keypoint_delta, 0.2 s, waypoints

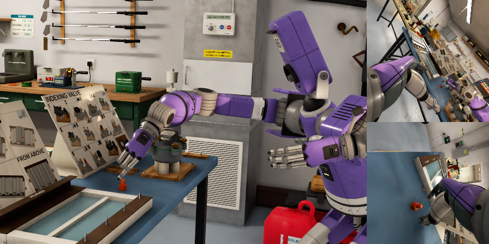R -168 438 1461, -55 83 7, -12 1 -99, 37, tips 15 11 124, 15 82 126, 6 43 74, -10 40 66. L 277 292 1249, -67 18 72, 70 -17 70, 96, tips 15 12 123, 21 -106 124, 4 -106 125, -13 -107 122. Base. Camera 1373, 1 18 98, 100 -3 0

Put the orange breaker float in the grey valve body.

R500507500500500495501500504t500502500i500498500m500500500r500501499 L500500500 B500500500
